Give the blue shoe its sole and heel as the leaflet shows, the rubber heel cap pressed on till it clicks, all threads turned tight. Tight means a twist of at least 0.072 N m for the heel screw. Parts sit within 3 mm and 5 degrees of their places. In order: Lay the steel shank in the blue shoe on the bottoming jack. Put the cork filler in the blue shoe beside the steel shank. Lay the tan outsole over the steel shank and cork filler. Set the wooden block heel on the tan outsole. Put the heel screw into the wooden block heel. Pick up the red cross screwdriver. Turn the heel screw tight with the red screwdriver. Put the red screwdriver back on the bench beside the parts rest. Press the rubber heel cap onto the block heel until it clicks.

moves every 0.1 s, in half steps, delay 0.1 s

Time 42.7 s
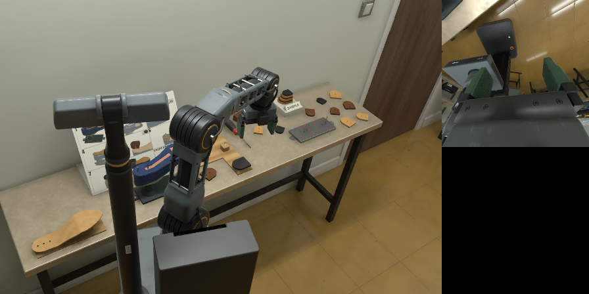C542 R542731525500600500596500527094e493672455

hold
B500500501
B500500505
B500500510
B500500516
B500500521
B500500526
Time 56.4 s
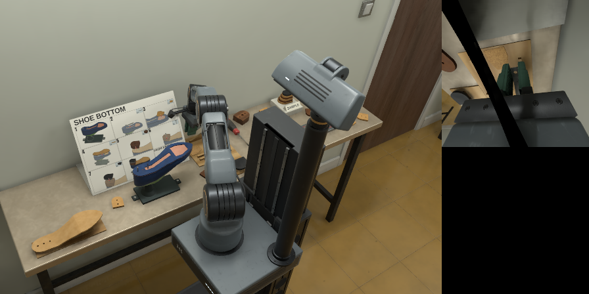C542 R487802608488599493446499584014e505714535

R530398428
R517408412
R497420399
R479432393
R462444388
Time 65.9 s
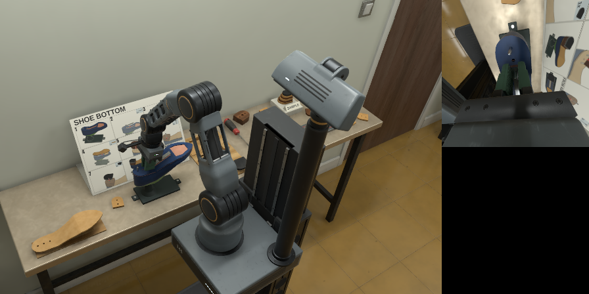C542 R450789537489599493446500584014e495680493

R503514500
R500500500
hold
hold
R503500500
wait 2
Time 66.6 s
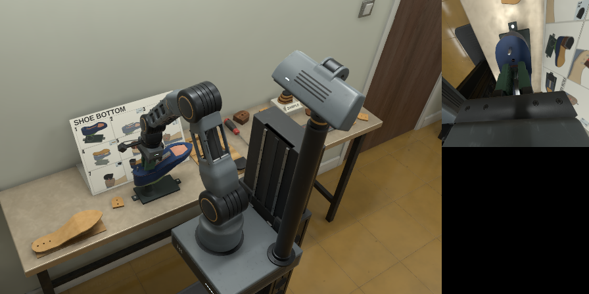C542 R450789537489599493446500584014e494680493

R503500500
hold
R502502497
R502504497
R501508498
R503512500
R503516500
R500500500
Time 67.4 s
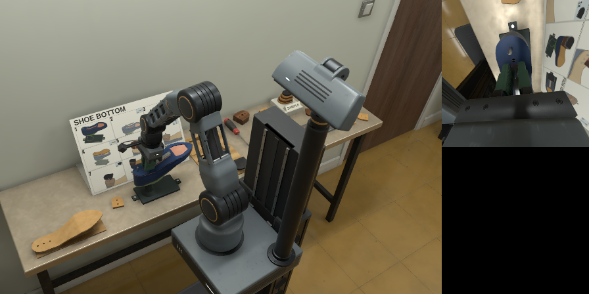C542 R450789536489599493446500584014e494680493

hold
hold
R501500498
hold
hold
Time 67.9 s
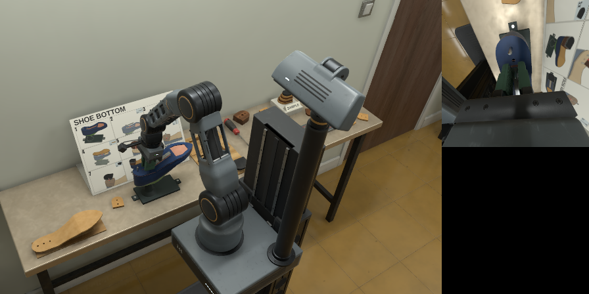C542 R450789536489599493446500584014e495680493

R501500498
hold
R502502497
R502506497
R502508497
R502512497
R502514497
R500500500500500500500
R501500498
hold
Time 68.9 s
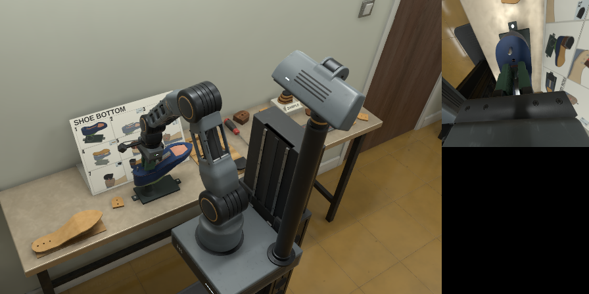C542 R450789536489599493446500584014e494680493

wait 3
R502500497498500499500
hold
R504502498
R504504498
R504508498
R504510498
R504514498
R501500498
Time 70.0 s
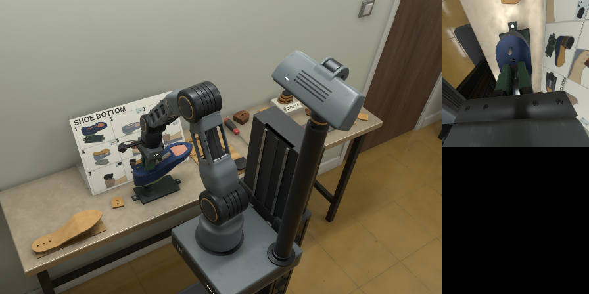C542 R450789536489599493446500584014e494680493

hold
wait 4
R504500498500500500512
hold
hold
hold
